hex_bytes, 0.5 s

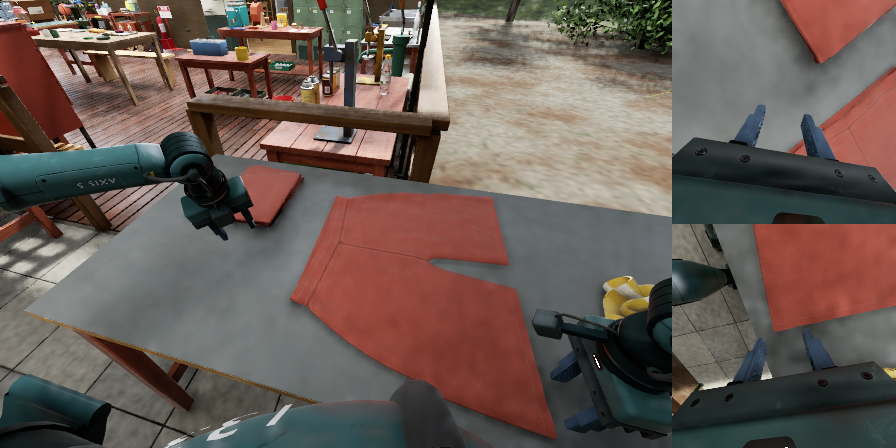R 321 431 121, 1 100 -1, 25 0 97, 51. L -213 402 433, 5 96 29, 89 -18 42, 51. Base. Head 15 42. Camera 1308, 0 67 74, 100 0 0

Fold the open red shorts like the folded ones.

8008008A580080080089D52E9917DA9076E946A8A1800800800800800
